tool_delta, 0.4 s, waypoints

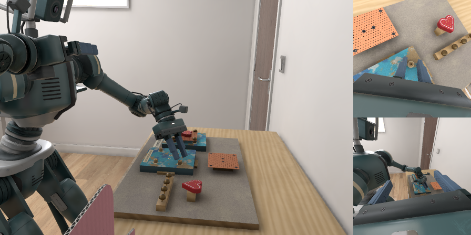R -230 41 664, 27 7 96, 94 -24 -24, 110. L 21 382 973, 39 82 -43, -74 -1 -68, 26. Base. Camera 458, 1 25 97, 100 -2 0

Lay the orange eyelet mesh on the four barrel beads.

R500500500 L529470499483500524540
